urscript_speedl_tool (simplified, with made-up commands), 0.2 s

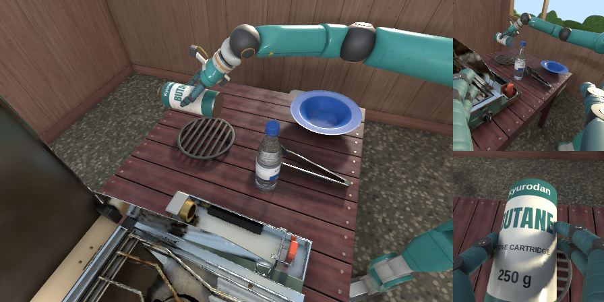R -137 421 589, -70 70 16, 24 2 97, 66, tips 0 -43 145, 12 38 146, -12 41 147. L 236 309 -97, -24 14 96, 96 -13 26, 126, tips 0 75 145, 12 -74 147, -12 -74 147. Camera 624, -5 76 65, 100 6 0

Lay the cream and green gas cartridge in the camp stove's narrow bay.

right: speedl(in_tool([-0.015, -0.004, 0.019, -0.03, -0.08, -0.01]), a=5)
right: rq_move(152)
right: set_thumb([0.000, 0.000, 0.000])
right: set_index([0.000, 0.000, 0.000])
right: set_middle([0.000, 0.000, 0.000])
left: speedl(in_tool([-0.012, -0.008, 0.000, -0.02, 0.01, -0.09]), a=5)
left: rq_move(0)
left: set_thumb([0.000, 0.000, 0.000])
left: set_index([0.000, 0.000, 0.000])
left: set_middle([0.000, 0.000, 0.000])
